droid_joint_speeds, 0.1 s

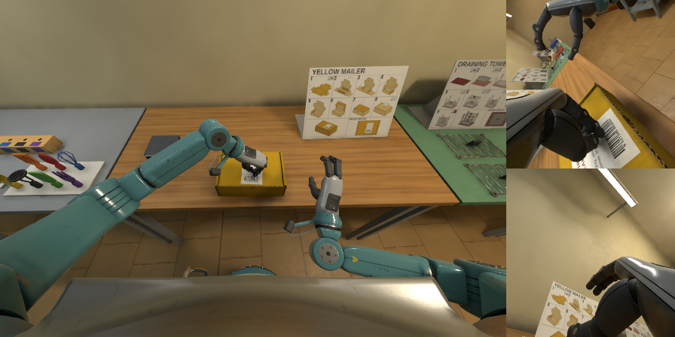R joints 20 44 -77 123 -80 -92 115, 411 -194 181, 93 -3 -37, 34 -33 88, 60, tips 15 9 124, 21 84 126, 4 84 125. L joints 51 19 -58 90 64 -66 -41, 464 -7 93, 15 -1 -99, 1 100 -1, 0, tips 11 -44 120, 24 -47 125, 3 -51 126. Torso joints 348. Base. Head 0 55. Camera 126 0 593, 58 0 -82, 0 -100 0

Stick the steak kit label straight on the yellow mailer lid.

[0.00, 0.01, 0.00, 0.01, 0.00, 0.00, 0.01, 0.38, 0.000, 0.000, 0.000, 0.000, 0.000, 0.000, 0.000, 0.000, 0.000, 0.05, -0.01, 0.02, 0.06, 0.01, -0.07, 0.07, 1.00, -0.001, -0.033, -0.013, 0.002, 0.010, -0.007, -0.001, 0.015, -0.005, -0.001, 0.000, 0.000, 0.00, 0.00, 0.00]
